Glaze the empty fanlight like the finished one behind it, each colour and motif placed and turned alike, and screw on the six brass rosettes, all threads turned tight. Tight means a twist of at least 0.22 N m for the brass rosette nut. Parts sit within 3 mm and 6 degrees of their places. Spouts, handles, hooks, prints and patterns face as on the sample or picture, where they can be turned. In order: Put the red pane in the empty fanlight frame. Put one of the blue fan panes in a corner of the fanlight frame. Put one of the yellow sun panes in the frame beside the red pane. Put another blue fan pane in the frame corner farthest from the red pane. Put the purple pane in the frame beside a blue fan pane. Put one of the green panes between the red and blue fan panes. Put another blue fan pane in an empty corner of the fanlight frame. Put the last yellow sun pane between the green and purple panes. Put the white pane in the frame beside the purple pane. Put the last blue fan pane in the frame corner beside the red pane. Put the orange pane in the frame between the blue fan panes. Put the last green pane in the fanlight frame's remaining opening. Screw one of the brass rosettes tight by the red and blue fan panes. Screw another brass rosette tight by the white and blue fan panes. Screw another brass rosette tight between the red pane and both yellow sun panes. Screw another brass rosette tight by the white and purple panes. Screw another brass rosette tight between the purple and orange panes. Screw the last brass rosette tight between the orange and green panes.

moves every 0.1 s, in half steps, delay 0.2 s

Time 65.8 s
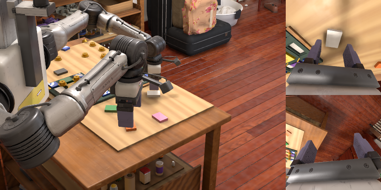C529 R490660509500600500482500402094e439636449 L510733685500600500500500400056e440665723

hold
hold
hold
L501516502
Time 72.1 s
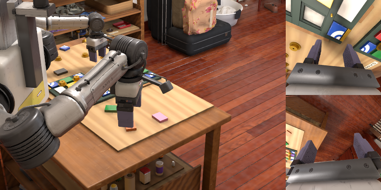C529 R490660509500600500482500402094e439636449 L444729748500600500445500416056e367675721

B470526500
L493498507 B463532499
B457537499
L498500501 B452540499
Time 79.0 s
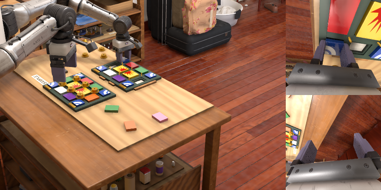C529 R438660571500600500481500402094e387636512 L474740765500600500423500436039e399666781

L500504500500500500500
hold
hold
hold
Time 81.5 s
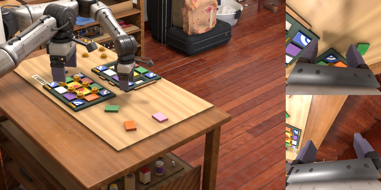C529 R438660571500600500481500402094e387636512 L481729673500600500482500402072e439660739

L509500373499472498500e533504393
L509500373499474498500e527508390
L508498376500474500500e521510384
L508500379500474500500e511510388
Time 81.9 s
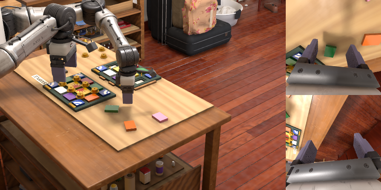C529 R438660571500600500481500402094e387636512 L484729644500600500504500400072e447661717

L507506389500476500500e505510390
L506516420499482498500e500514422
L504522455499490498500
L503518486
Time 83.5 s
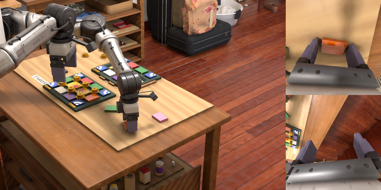C529 R438660571500600500481500402094e387636512 L485743622500600500522500402063e449671691

hold
hold
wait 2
L500486500
L501468502
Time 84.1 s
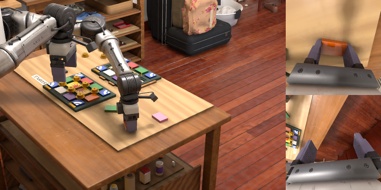C529 R438660571500600500481500402094e387636512 L485743622500600500522500402055e448671691

L503442512500504500500
Re501500502 L504428533500512500500e504452540
L508444571500524500500e502456570
L509474603501536502500e496476598
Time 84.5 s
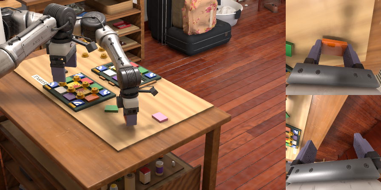C529 R438660571500600500481500402094e387636512 L486730627501600500516500401055e449665695

L511496621501540502500e491492608
L512498623500542500500e485494607
L513500620500542500500e481498600
L513500620501542502500e474500597
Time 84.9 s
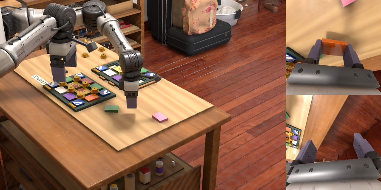C529 R438660571500600500481500402094e387636512 L488729652501600500487500401055e447662716

L511502621501542502500e470498593
L512500623500542500500e468498587
L513500620500542500500e465500582
L513498620500542500500e463502576
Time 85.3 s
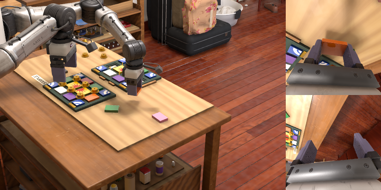C529 R438660571500600500481500402094e387636512 L490729677500600500458500409055e441661736

L513500620500542500500e462500570
L511500621500540500500
L512504616502540499500
L510512605502536499500
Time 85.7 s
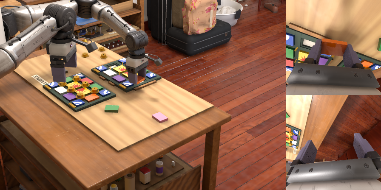C529 R438660571500600500481500402094e387636512 L492729699500600499436499423055e433662751

L508524568500524500500
L503532531500512500500
L502524506
hold
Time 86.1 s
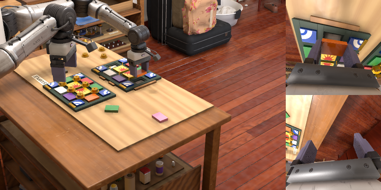C529 R438660572500600500481500402094e387636512 L494733715500600500423500436055e428665758

hold
L500500500
L499502498
L499512498
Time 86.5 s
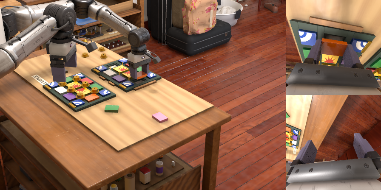C529 R438660571500600500481500402094e387636512 L494735715500600500423500437055e428665757

L500522500e506502494
L500524500
L500518500
L498514501
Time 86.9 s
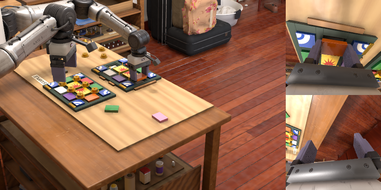C529 R438660571500600500481500402094e387636512 L494739714500600500423500437055e429666757

L500510500500500500510
L500506500500500500507
hold
hold
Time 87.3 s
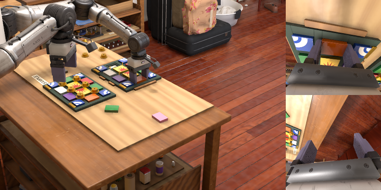C529 R438660571500600500481500402094e387636512 L494741714500600500423500437055e429667756

L501500502
hold
hold
hold
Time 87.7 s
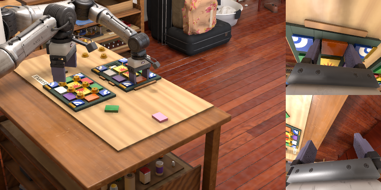C529 R438660571500600500481500402094e387636512 L494741715500600500423500437062e429667756

L499480498
L497460495500502500510
L487444468500512500500
L471444436500524500500
L456464405500534500500e514480481
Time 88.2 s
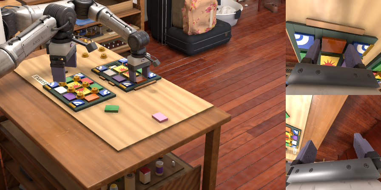C529 R438660571500600500481500402094e387636512 L493734712500600500421500439064e428664757

L448486389500540500500e523484469
L443500382501544502500e530494457
L445502381501544502500e535498447
L445500381500544500500e537496439
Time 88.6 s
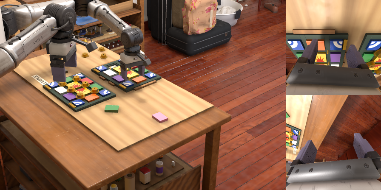C529 R438660571500600500481500402094e387636511 L484729694500600500409500459072e432661751

L445498381498544501500e536494434
L445502385498542501500e533500433
L449504395498538501500e531502430
L463514424500528500500
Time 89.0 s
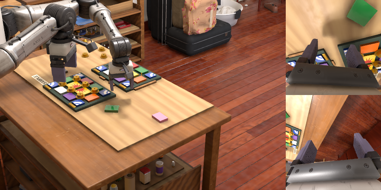C529 R438660571500600500481500402094e387636512 L473729669500600500400500490072e440661738

L479522456500516500500
L492518484
L498508497
hold
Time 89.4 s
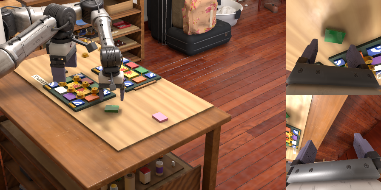C529 R438660571500600500481500402094e387636512 L466732655500600500400500508072e444663729

hold
L500516500
L500534500
L498542501
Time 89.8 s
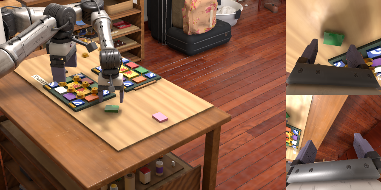C529 R438660571500600500481500402094e387636512 L466733654500600500400500508072e444663729

L500538500500500500475
L500528500
L500520500
L500510500
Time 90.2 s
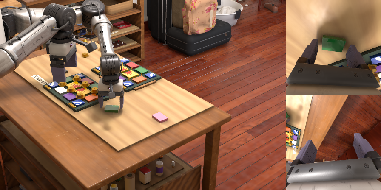C529 R438660571500600500481500402094e387636512 L466741654500600500400500508072e444668728

hold
hold
hold
hold
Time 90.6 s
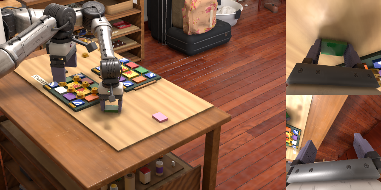C529 R438660571500600500481500402094e387636512 L466743654500600500400500508056e444669728

hold
L500484500
L500464504
Re500498500 L501440521500496500500e492462524
L499428543500490500500e483454544
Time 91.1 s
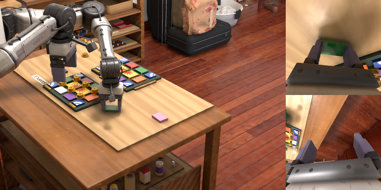C529 R438660571500600500481500402094e387636512 L466739655500600500400500508055e444667729

L497446580500482500500e468466575
L496478612501476502500e452488600
L495498629501472502500e443500603
L493500630500472500500e434500601
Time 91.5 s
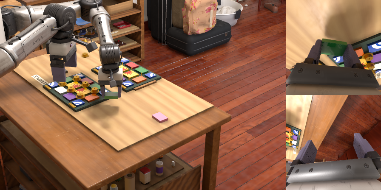C529 R438660571500600500481500402094e387636512 L466729666500600500400500498055e437660743

L495500629500472500500e426502600
L497500628500472500500e424504589
L497500628501472502500e423506580
L495500629500472500500e419506573
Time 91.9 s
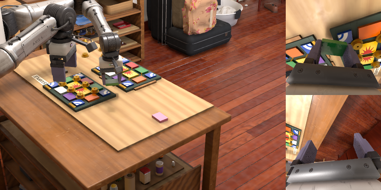C529 R438660571500600500481500402094e387636512 L464729693500600500402500478055e422661764

L497502628500472500500
L494502627500472500500
L496498626502472499500
L497500628502472499500
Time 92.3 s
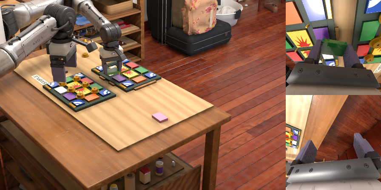C529 R438660571500600500481500402094e387636512 L463729720500600499409499459055e405663778

L496504624501472502500
L496510612501474502500
L496524576502484499500
L499534536502492499500
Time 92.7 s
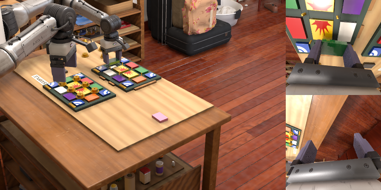C529 R438660571500600500481500402094e387636512 L462730747499600500419499441055e391665785

L502524511
L503508501
L500500500
hold
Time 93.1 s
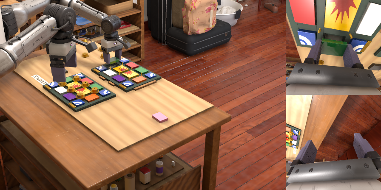C529 R438660571500600500481500402094e387636512 L461735754500600500423500437055e389666786

L500502500
L500512500
L500522500
L500522500
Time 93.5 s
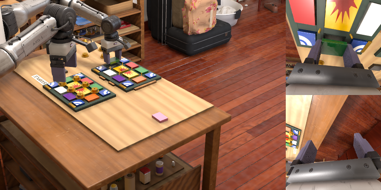C529 R438660571500600500481500402094e387636512 L461735754500600500423500437055e390666786

L499518498
L499514498
L500512500500500500510
L500508500500500500507
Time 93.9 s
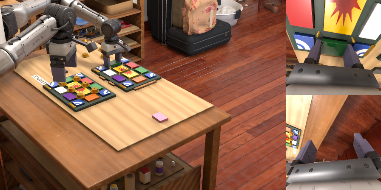C529 R438660571500600500481500402094e387636512 L461739754500600500423500437055e391667785

hold
hold
L500500500
hold
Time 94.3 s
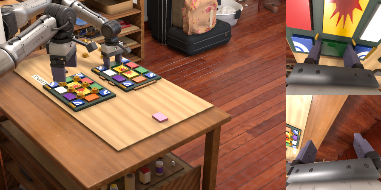C529 R438660571500600500481500402094e387636512 L461741754500600500423500437062e391667785

hold
hold
L500482500
L499462503500496500480
L491444520500472500500
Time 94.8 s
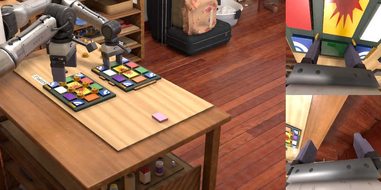C529 R438660571500600500481500402094e387636512 L461740754500600500423500437062e390667785

L484442541500446500500
L473462562500420500500
L468486573500404500500
L465500579500396500500
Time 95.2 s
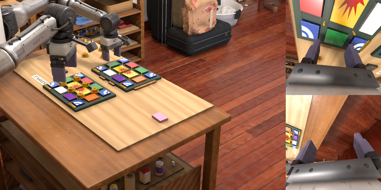C529 R438660571500600500481500402094e387636512 L459730760500600500442500419057e383666788

L467502578500396500500
Re500500500 L469502574500398500500e452512510
L471504569500406500500
L479514549500432500500
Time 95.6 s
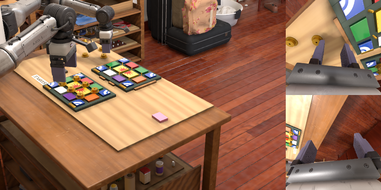C529 R438660571500600500481500402094e387636512 L452729776500600500512500401042e372668791

L486524530501460502500
L496516512500482500500
L499506503
hold
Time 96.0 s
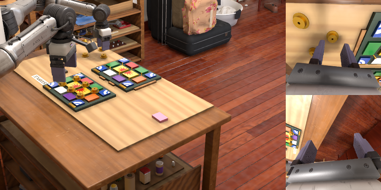C529 R438660571500600500481500402094e387636512 L448732785500600500553500415042e368669791

hold
L500516500
L502532499
L499540498
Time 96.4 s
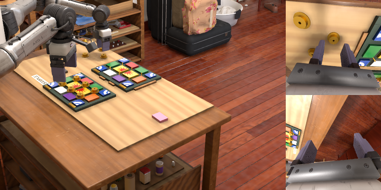C529 R438660571500600500481500402094e387636512 L448733785500600500553500415042e368669791

L499538498502502499475
L498530501
L501520502500500500500
hold
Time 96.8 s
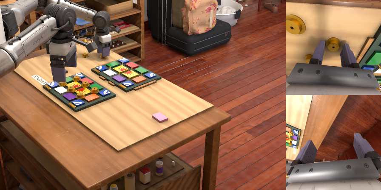C529 R438660571500600500481500402094e387636512 L448742785500600500553500415036e370669791

hold
hold
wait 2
L500486500
L501468497500498500500
